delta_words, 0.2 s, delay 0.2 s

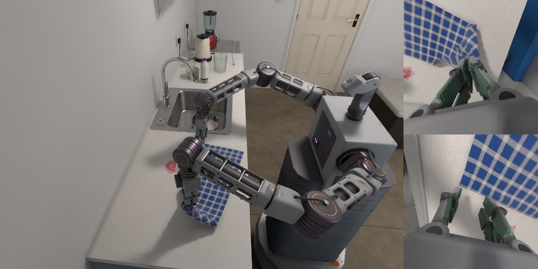R -5 855 1012, -5 100 1, -20 0 -98, 49. L -42 743 536, 0 100 -1, 31 -1 -95, 4. Camera 1844, 0 64 77, 100 0 0

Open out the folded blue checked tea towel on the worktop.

R right 25 down 42 near 13 tipnear 1 cw 7 tipright 3 L right 0 tipaway 0 close 4
